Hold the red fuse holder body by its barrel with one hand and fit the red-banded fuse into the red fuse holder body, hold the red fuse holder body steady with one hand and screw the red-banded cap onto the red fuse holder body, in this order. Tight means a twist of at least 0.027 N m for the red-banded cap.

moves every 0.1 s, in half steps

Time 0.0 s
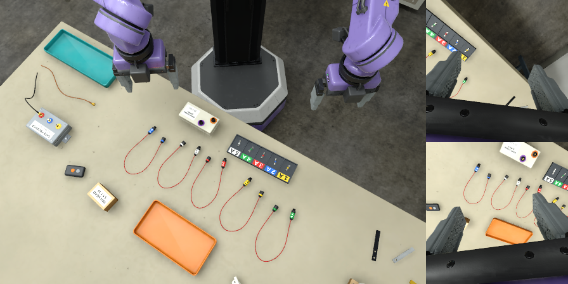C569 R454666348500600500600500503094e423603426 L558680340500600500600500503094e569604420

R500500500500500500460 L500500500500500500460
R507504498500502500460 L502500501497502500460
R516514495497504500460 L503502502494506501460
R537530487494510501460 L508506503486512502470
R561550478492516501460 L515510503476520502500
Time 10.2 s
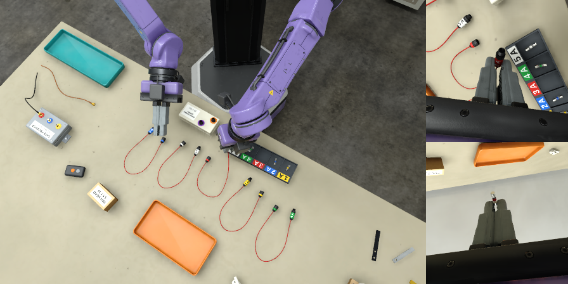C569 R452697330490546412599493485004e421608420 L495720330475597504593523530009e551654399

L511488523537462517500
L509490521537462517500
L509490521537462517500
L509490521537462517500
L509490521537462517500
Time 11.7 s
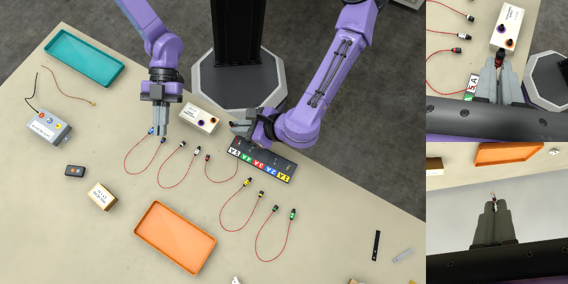C569 R452697330490546412599493485004e421608420 L500714341431566530539499592009e575654396

R525498506494498501500e474526491 L511488523537462517500
R553496512489494502500e478534479 L509490521536462519500
R585494520485492504500e487546463 L511490523536462519500
R611490524478490506500e507548450 L511490523536464519500
R628490529475488507500e531546441 L511490523537464517500
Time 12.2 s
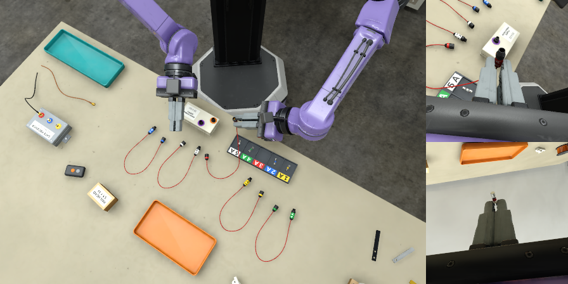C569 R465696333492539408599494489004e418614416 L501712346418551525516480597009e588653397

R636488530472486507500e543554435 L509490521537464517500
R642488532472486507500e556554434 L509490521535464516500
R641488534472486507500e557566432 L509490519531468515500
R641490534472486507500e564568436 L507492515526474512500
R628494531475486507500e560574442 L505494511517482507500
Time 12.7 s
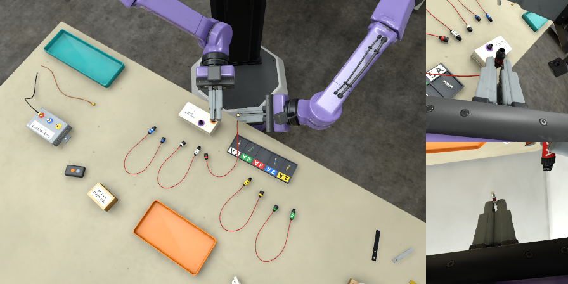C569 R491694339499522402600498498004e428625404 L503711349409538516499460592009e598654401

R608502529479488505500e553570452
R576508525486492502500e542556466
R545512520492494501500e530536480 L499500502502500501500
R521510513e517518490
R508506506497498500500e506510495
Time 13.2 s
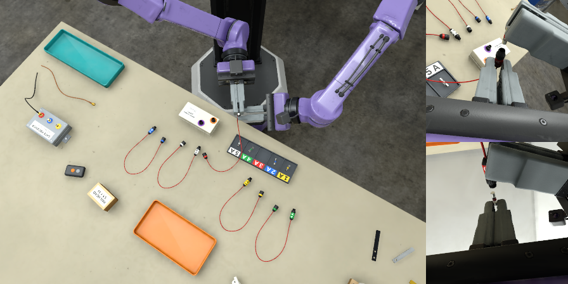C569 R503695343503514401600500503004e435634397 L503711349408537514497458591009e600654401

hold
hold
hold
hold
hold
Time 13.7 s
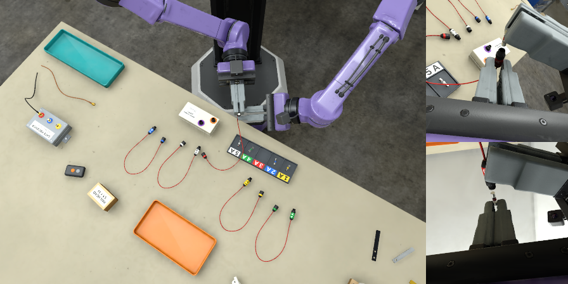C569 R503695343503514401600500503004e436635397 L503711349408536514497458591009e600654401

hold
hold
hold
hold
hold
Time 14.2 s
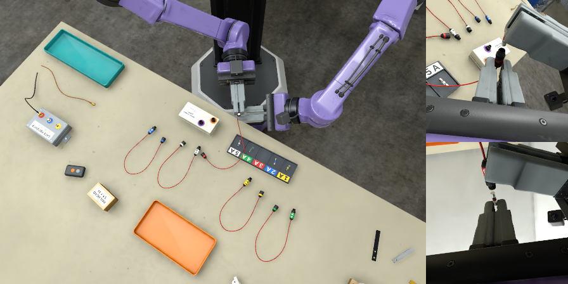C569 R503695343503514401600500503004e436635397 L503711349408537514497458591009e600654401

hold
hold
hold
hold
hold
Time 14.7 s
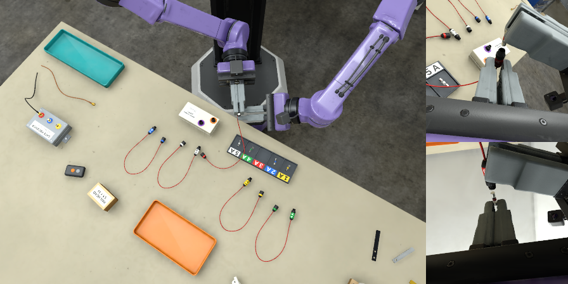C569 R503695343503514401600500503004e436635397 L503711349408537514497458591009e600654401

hold
hold
hold
hold
hold
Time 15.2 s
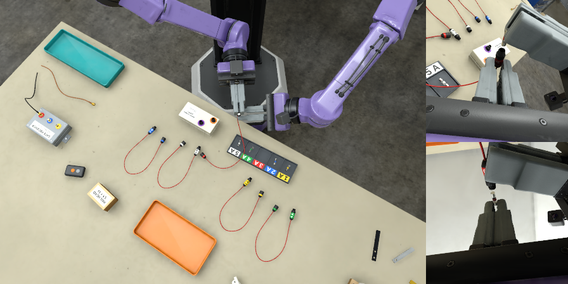C569 R503695343503514401600500503004e436635397 L503711349408537514497458591009e600654401

hold
hold
hold
hold
hold
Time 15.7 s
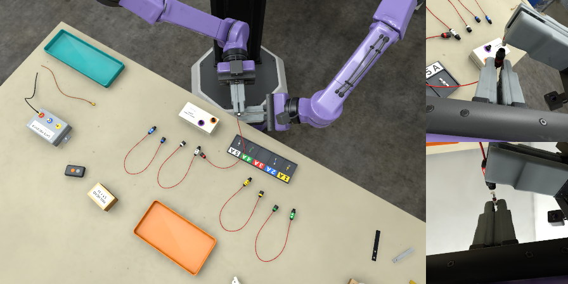C569 R503695343503514401600500503004e436635397 L503711349408537514497458591009e600654401

hold
hold
hold
R502504501502500501500
R503506502500498503500
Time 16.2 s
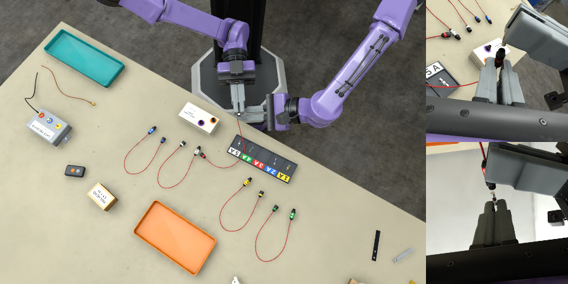C569 R503696343503514401600500503004e436635397 L503711349408537514497458591009e600654401

R505508504
R502508504500498503500
R501510506e500512497
R501510506e494518495
Re491520496
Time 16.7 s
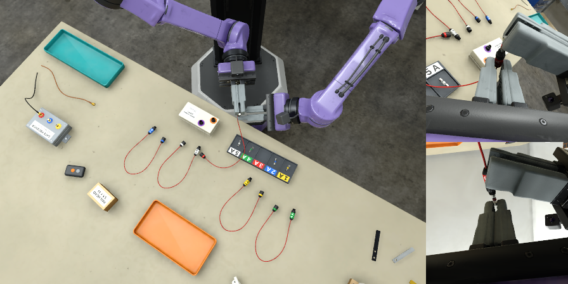C569 R503697344504514401600502504004e436636396 L503711350408537514497458591009e600654401

hold
hold
hold
hold
hold
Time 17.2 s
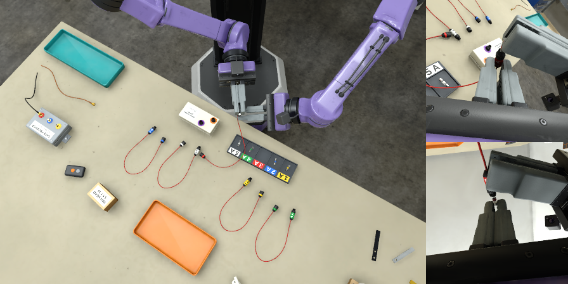C569 R503698344504515401600502504004e435638396 L503711349408536514497458591009e600654401

R499504502
R499508504
R498512506
R500514507
R500516507
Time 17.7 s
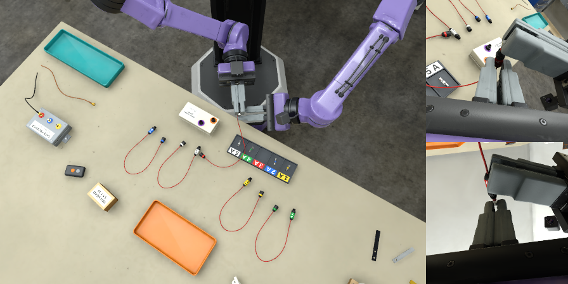C569 R503699344504514401600502504004e435639396 L503711350408537515497458591009e600654401

R500516507
R500516507
R500516507e495520496
R500514507e492520497
hold
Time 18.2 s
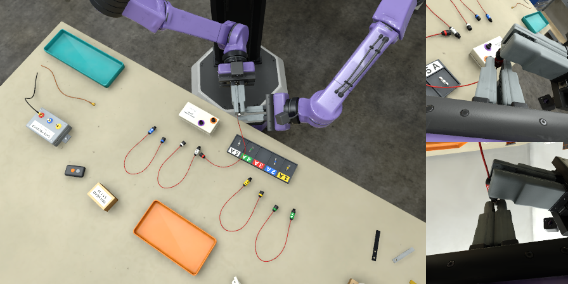C569 R503700345504513401600502504004e435641395 L503711350408537515497458591009e600654401

hold
hold
L500492497
hold
hold
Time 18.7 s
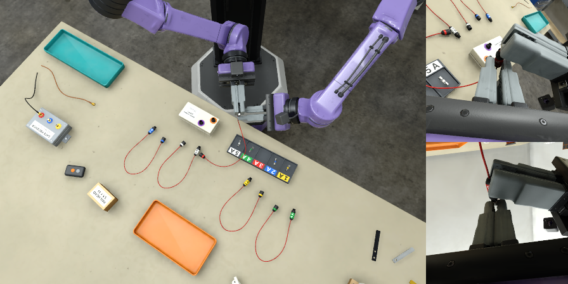C569 R503701345504513401600502504004e435642395 L503712350408537515497458591009e600654401

R499504502
R500498500
R500494497
R501492496
hold
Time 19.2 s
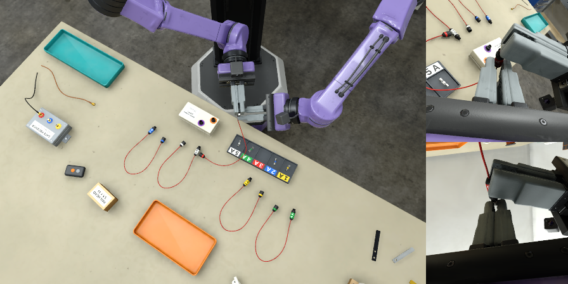C569 R503700345504514401600502504004e434641395 L503711349408537514497458591009e600654401

R501496498
hold
hold
hold
hold
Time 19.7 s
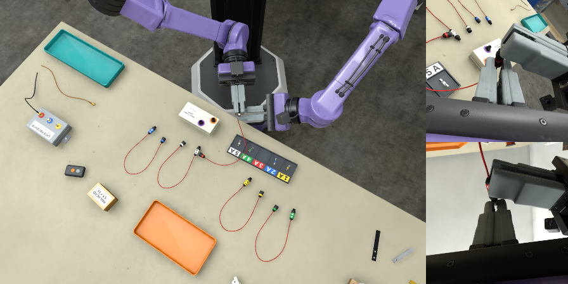C569 R503699345504515401600502504004e434641396 L503710349408536514497458591009e600654401

R500496500
hold
hold
hold
hold
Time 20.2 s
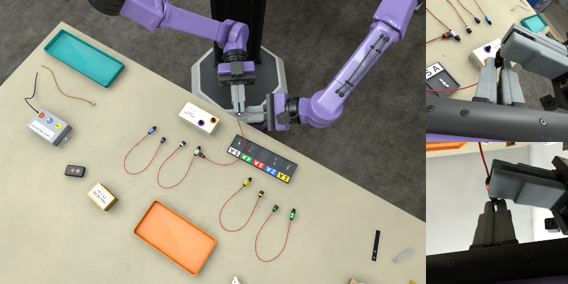C569 R503699345504515401600502504004e434641396 L503710349408536514498458591009e600654401

hold
hold
hold
hold
hold
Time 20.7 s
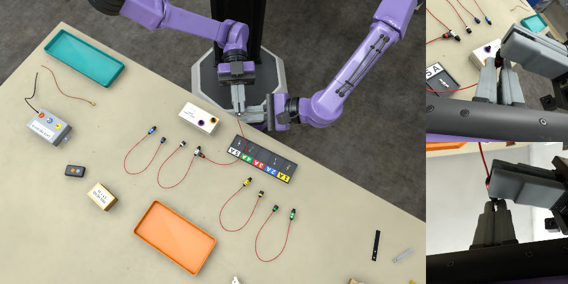C569 R503699345504515401600502504004e434641396 L503710349408536514498458591009e600654401

hold
hold
hold
hold
hold
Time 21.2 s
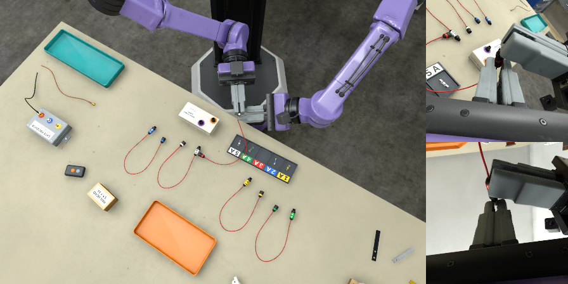C569 R503699345504515401600502504004e434641396 L503710349408536514498458591009e600654401

hold
hold
hold
R500500500
hold
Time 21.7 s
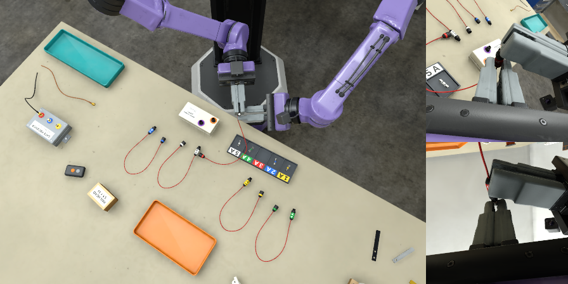C569 R503699345504515401600502504004e434641396 L503710349408536514498458591009e600654401

hold
hold
R500498500500500500518
hold
hold
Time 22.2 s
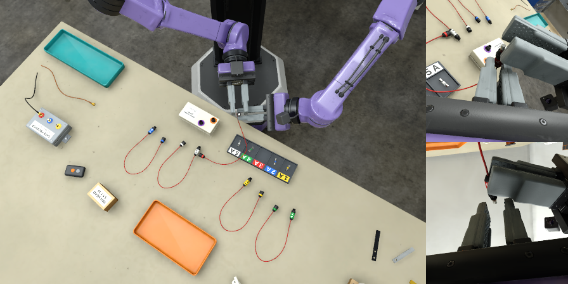C569 R503699344504515401600502504022e434641396 L503711349408536514497458591009e600654401

R500498503
R501494506
R494490508503498502500
R485486511509496504500
R470490510517490510500
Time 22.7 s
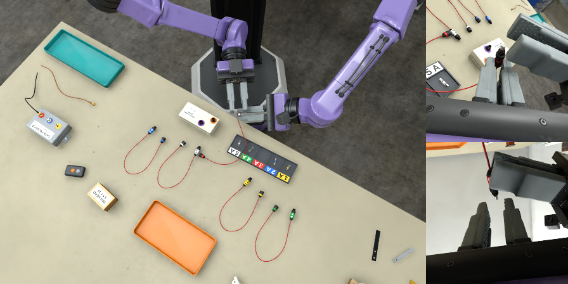C569 R502698346505517402600503505022e433639396 L503711349408536514497458591009e600654401

R456496510528484516500
R448504504535480520500
R443510500539478521500
R449516495541476522500
R458522489542474521500
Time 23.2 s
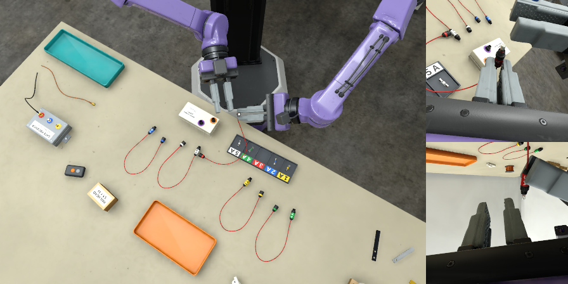C569 R493699346513539409597513520022e420628405 L503711349408536514497458591009e600654401

R469528485543474522500
R475532480543474522500
R479534477542474523500
R480536476542474523500
R480536476542474523500
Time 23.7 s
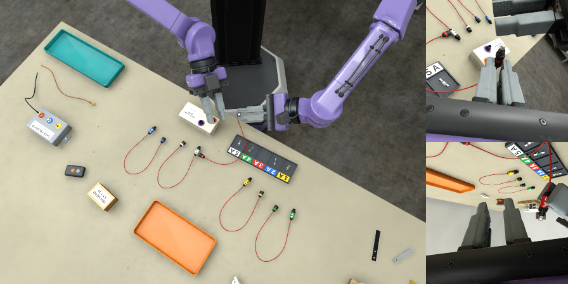C569 R488706342519565426590519540022e417620412 L503711349408537514497458591009e600654401

R480536476543474522500
R482534474543474522500
R481532471541476522500
R484528468539476521500
R485530469539476521500
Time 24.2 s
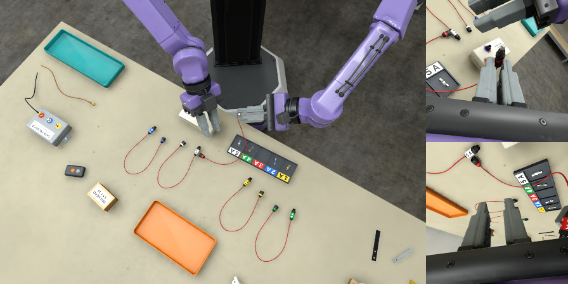C569 R484712337517584449579519558022e429612412 L503711350408536514497458591009e600654401

R483534473542474521500
R482538477543472522500
R481540479543472522500
R481538479543474522500
R482538477543474522500
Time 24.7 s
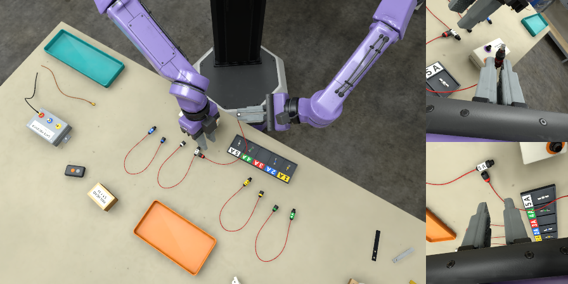C569 R481719332510597477566511574022e427626403 L503711349408537514497458591009e600654401

R482538477542476521500
R485544479536478519500
R487552483531482515500
R493552490522486511500
R495548494
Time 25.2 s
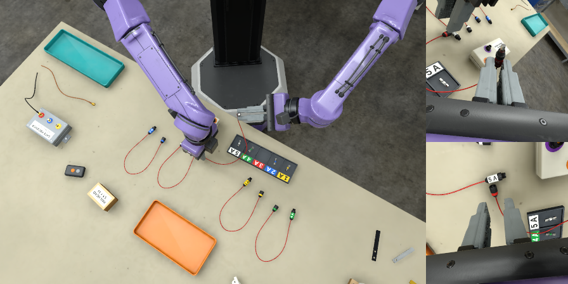C569 R478728328501600499555500583022e437639395 L503711349408537514497458591009e600654401

R497534498505496504500
hold
hold
hold
hold
